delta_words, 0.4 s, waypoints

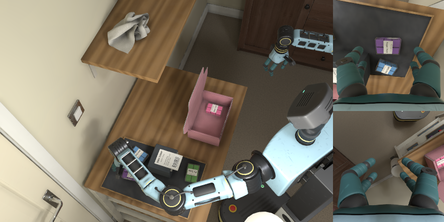R 434 1304 985, 0 100 0, -83 0 -56, 54, tips 19 -35 131, 19 35 131, -19 35 131, -19 -35 131. L -271 1409 532, 0 100 0, -97 0 23, 106, tips 19 61 131, 19 -61 131, -19 -61 131, -19 61 131. Base. Camera 1517, -6 86 50, 100 7 0

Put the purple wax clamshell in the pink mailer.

R right 0 tipaway 0 open 1t500500500i500500500m500500500r500500500 L right 2 down 27 away 2 tipaway 0 close 1t500501500i500500500m500500500r500500500 B500500500
